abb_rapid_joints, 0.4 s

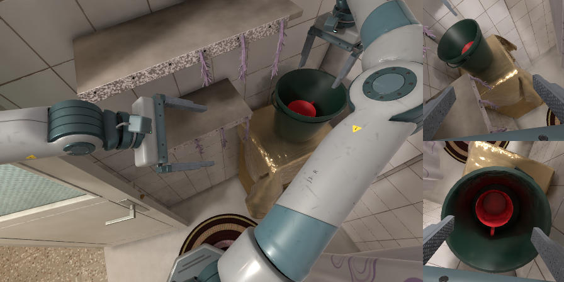R joints -33 120 16 46 -57 96 -131, 492 -792 334, -3 4 -100, 98 19 -2, 128. L joints 134 -2 -101 103 -56 24 -17, 390 -332 423, 1 -74 -67, -89 30 -34, 128. Torso joints 860. Camera 139 -286 824, 49 -12 -86, -41 -91 -10
T_ROB_R: MoveAbsJ [-33.4,120.2,16.0,45.7,-56.9,95.6,-131.4], vmax, fine, tool0;
T_ROB_R: g_MoveTo 127.7;
T_ROB_L: MoveAbsJ [134.4,-2.3,-101.0,103.1,-55.5,23.7,-17.3], vmax, fine, tool0;
T_ROB_L: g_MoveTo 127.9;
Set_torso [859.9];

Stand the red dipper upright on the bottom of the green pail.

T_ROB_R: MoveAbsJ [-33.4,120.6,16.0,45.2,-56.8,96.1,-131.6], vmax, fine, tool0;
T_ROB_R: g_MoveTo 128.0;
T_ROB_L: MoveAbsJ [134.5,-2.3,-101.0,103.1,-55.5,23.7,-17.3], vmax, fine, tool0;
